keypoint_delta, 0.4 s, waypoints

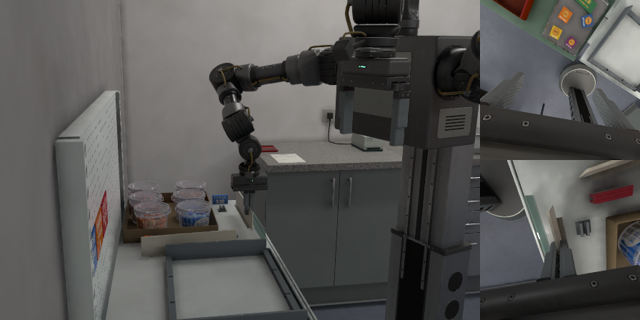R 33 524 1544, 0 100 -1, -98 0 -18, 3. L 215 139 816, 0 100 0, -47 0 88, 110. Base. Camera 610, 0 22 97, 100 -1 0

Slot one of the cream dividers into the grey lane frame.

R493446442497500496505500508 L500500499 B500500500
